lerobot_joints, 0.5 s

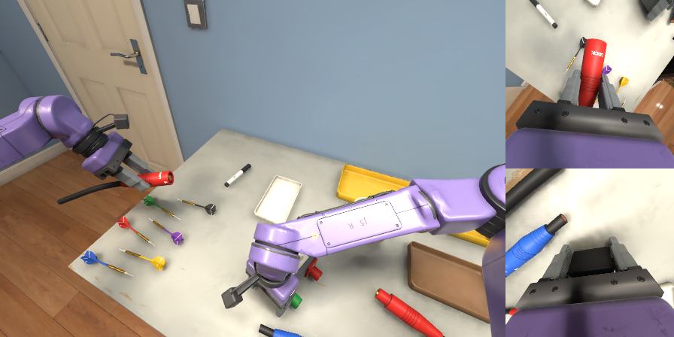R joints 110 30 72 130 72 86 -62, 347 -39 28, -1 1 -100, 73 69 0, 68. L joints 125 61 64 90 106 92 -94, 566 257 180, 3 -54 -84, -100 0 -4, 34. Torso joints 575. Base. Camera 177 3 562, 74 -2 -67, -3 -100 0
{"right_j1.pos": 109.6, "right_j2.pos": 30.5, "right_j3.pos": 72.2, "right_j4.pos": 130.1, "right_j5.pos": 72.0, "right_j6.pos": 86.4, "right_j7.pos": -62.3, "right_grip.pos": 72, "left_j1.pos": 124.6, "left_j2.pos": 61.0, "left_j3.pos": 64.0, "left_j4.pos": 90.3, "left_j5.pos": 106.4, "left_j6.pos": 92.2, "left_j7.pos": -94.4, "left_grip.pos": 36, "t1.pos": 575.4, "forward.pos": 0.0, "left.pos": 0.0, "turn_left.pos": 0.0}

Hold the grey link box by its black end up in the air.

{"right_j1.pos": 114.6, "right_j2.pos": 42.9, "right_j3.pos": 81.0, "right_j4.pos": 129.6, "right_j5.pos": 83.9, "right_j6.pos": 91.8, "right_j7.pos": -59.4, "right_grip.pos": 62, "left_j1.pos": 125.0, "left_j2.pos": 61.7, "left_j3.pos": 63.8, "left_j4.pos": 90.9, "left_j5.pos": 105.9, "left_j6.pos": 92.4, "left_j7.pos": -94.5, "left_grip.pos": 26, "t1.pos": 575.9, "forward.pos": 0.0, "left.pos": 0.0, "turn_left.pos": 0.0}
